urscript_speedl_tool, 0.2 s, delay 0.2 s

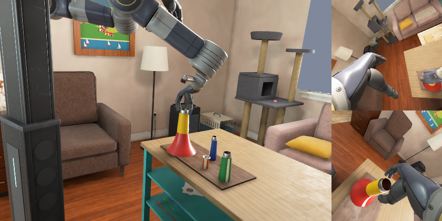R 107 289 1149, 2 100 3, -59 -1 81, 63, tips 15 8 124, 24 85 125, 6 86 125, -10 40 68, -22 39 59. L 33 -108 1247, 0 100 0, -60 0 -80, 96, tips 15 12 123, 21 -106 124, 4 -106 125, -13 -107 122, -28 -104 102. Camera 1272, 1 25 97, 100 -6 0

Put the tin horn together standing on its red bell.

speedl(in_tool([-0.017, -0.260, 0.002, 0.04, 0.01, 0.79]), a=5) # right
rq_move(121) # right
set_thumb([-0.005, -0.004, 0.000]) # right
set_index([0.000, -0.002, 0.000]) # right
set_middle([0.005, 0.003, 0.000]) # right
set_ring([0.000, 0.000, -0.007]) # right
set_little([-0.001, 0.005, -0.001]) # right
speedl(in_tool([0.001, 0.002, -0.001, 0.00, 0.00, 0.00]), a=5) # left
rq_move(0) # left
set_thumb([0.000, 0.000, 0.000]) # left
set_index([0.000, 0.000, 0.000]) # left
set_middle([0.000, 0.000, 0.000]) # left
set_ring([0.000, 0.000, 0.000]) # left
set_little([0.000, 0.000, 0.000]) # left
